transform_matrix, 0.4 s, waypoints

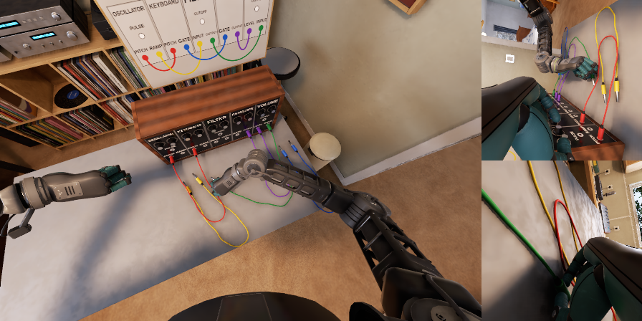R 387 78 863, 38 45 -80, -76 65 0, 2, tips 18 34 106, 18 58 108, 7 44 66, -10 41 58. L 382 329 1078, 65 -10 -75, 14 99 -1, 14, tips 17 -27 107, 17 -67 108, 6 -43 75, -10 -40 66. Base. Head -5 68. Camera 217 -4 1515, 37 -3 -93, -8 -100 0
right matrix: -0.520 -0.763 0.384 0.387 -0.613 0.647 0.455 0.078 -0.595 0.001 -0.803 0.863; gripper: 0.002; thumb: 0.018 0.034 0.106; index: 0.018 0.058 0.108; middle: 0.007 0.044 0.066; ring: -0.010 0.041 0.058
left matrix: -0.743 0.139 0.654 0.382 0.101 0.990 -0.096 0.329 -0.661 -0.005 -0.750 1.078; gripper: 0.014; thumb: 0.017 -0.027 0.107; index: 0.017 -0.067 0.108; middle: 0.006 -0.043 0.075; ring: -0.010 -0.040 0.066
base: 0.000 0.000 0.000
head: -0.082 1.188

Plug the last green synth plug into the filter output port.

right matrix: -0.575 -0.699 0.425 0.381 -0.562 0.715 0.417 0.066 -0.595 0.001 -0.804 0.921; gripper: 0.000; thumb: 0.018 0.040 0.103; index: 0.019 0.051 0.105; middle: 0.007 0.045 0.063; ring: -0.010 0.041 0.057
left matrix: -0.743 0.139 0.654 0.381 0.101 0.990 -0.097 0.329 -0.661 -0.006 -0.750 1.078; thumb: 0.017 -0.026 0.107; index: 0.018 -0.067 0.108; middle: 0.006 -0.043 0.074
